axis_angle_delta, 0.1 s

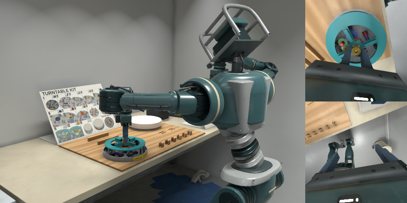R 306 -293 263, -1 0 -100, 0 -100 0, 110. L 424 271 88, 0 0 -100, -84 54 0, 27. Base. Camera -618 1082 531, 71 -67 -20, -69 -73 1

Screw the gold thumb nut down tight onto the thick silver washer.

right position: 0.0 0.0 0.0
left position: 0.1 0.0 -0.1; rotation: 0.00 0.00 -1.00 30.5; gripper: 0.0
base: 0.0 0.0 0.0
